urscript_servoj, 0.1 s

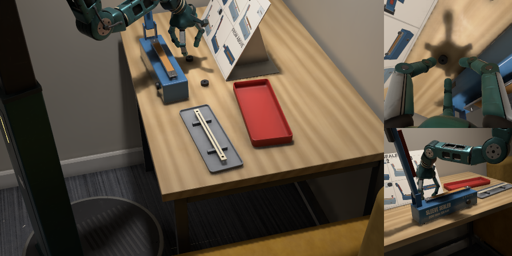R joints -15 9 89 -17 -58 -152, 504 83 70, 6 3 -100, -99 16 -6, 54, tips 0 -36 153, 30 17 152, -30 18 152. Torso joints 812. Base. Camera -358 -1425 1056, 39 69 -61, 85 -53 -5
servoj([-0.2533, 0.1537, 1.5547, -0.3004, -1.0083, -2.6450])
rq_move(162)
set_thumb([0.000, -0.036, 0.153])
set_index([0.030, 0.017, 0.152])
set_middle([-0.030, 0.018, 0.152])
set_torso([0.812])
set_base([0.000, 0.000, 0.0000])

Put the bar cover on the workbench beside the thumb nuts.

servoj([-0.2678, 0.1248, 1.6734, -0.3999, -1.1729, -2.4877])
set_index([0.030, 0.018, 0.152])
set_base([0.000, 0.000, -0.0001])
